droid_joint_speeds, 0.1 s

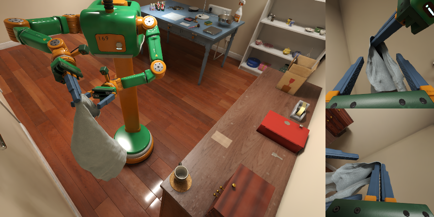R joints 103 38 -101 105 23 -37 -153, 552 -16 1218, 85 47 -23, 44 -40 80, 2. L joints 54 17 -88 90 -62 -67 -78, 522 -13 1166, 91 -21 37, -19 -98 -10, 80. Torso joints 892. Camera 908 200 1554, -69 6 -72, 4 100 5

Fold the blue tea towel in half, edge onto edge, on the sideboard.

[0.00, 0.00, 0.00, 0.00, 0.00, 0.00, 0.00, 1.00, 0.11, -0.08, 0.08, -0.17, 0.08, 0.14, 0.03, 0.00, 0.000]
